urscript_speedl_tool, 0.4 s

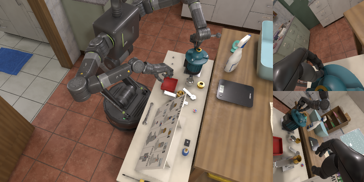R 130 912 717, 43 88 -18, 83 -31 47, 35, tips 15 22 124, 23 72 126, 6 72 125, -10 40 66, -21 39 59. L 381 1001 1063, 0 100 0, -2 0 -100, 6, tips 16 -36 125, 24 -55 125, 7 -58 126, -10 -42 58, -22 -41 53. Base. Camera 1976, -3 82 57, 100 4 0

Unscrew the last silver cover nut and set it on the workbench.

speedl(in_tool([0.000, 0.001, 0.000, 0.00, 0.00, 0.00]), a=5) # right
rq_move(160) # right
set_thumb([0.000, 0.000, 0.000]) # right
set_index([0.000, 0.000, 0.000]) # right
set_middle([0.000, 0.000, 0.000]) # right
set_ring([0.000, 0.000, 0.000]) # right
set_little([0.000, 0.000, 0.000]) # right
speedl(in_tool([0.001, 0.000, -0.006, -0.02, 0.01, 0.40]), a=5) # left
rq_move(244) # left
set_thumb([-0.001, 0.023, 0.007]) # left
set_index([0.001, -0.005, 0.002]) # left
set_middle([0.001, -0.015, 0.006]) # left
set_ring([0.000, 0.000, 0.000]) # left
set_little([0.000, 0.000, 0.000]) # left
set_base([0.000, 0.000, 0.000])
